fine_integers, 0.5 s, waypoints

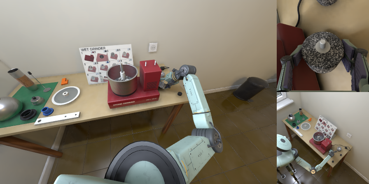R 823 -103 831, 38 44 -81, -1 -88 -48, 79. Base. Head 8 47. Camera 235 11 1343, 67 9 -73, 14 -99 0
82307,-10252,83133,-25990,1490,-5045,7898,0,0,0,1385,8206

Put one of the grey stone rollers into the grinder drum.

82273,-10344,83430,-25809,5614,-2494,6653,-4,12,1,1404,8199
